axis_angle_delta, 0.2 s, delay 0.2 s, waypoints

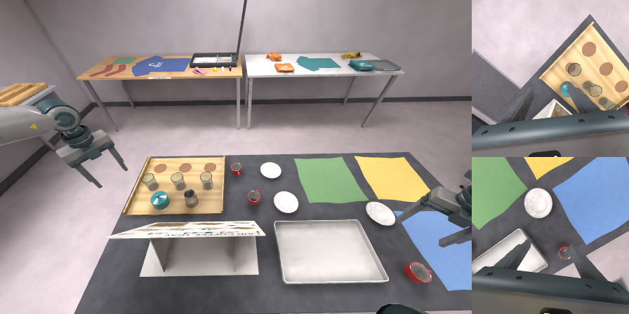R 337 -620 162, 0 0 -100, -70 -71 0, 100. L 569 423 226, 0 0 -100, 77 -64 0, 86. Base. Camera 152 -21 731, 69 -3 -72, -5 -100 -1

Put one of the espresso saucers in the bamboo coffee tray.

right position: -0.4 0.2 0.2; rotation: -0.27 -0.37 0.89 0.5
left position: -0.4 0.2 0.0; rotation: -0.30 -0.94 0.17 0.1
base: 8.0 -4.3 2.0
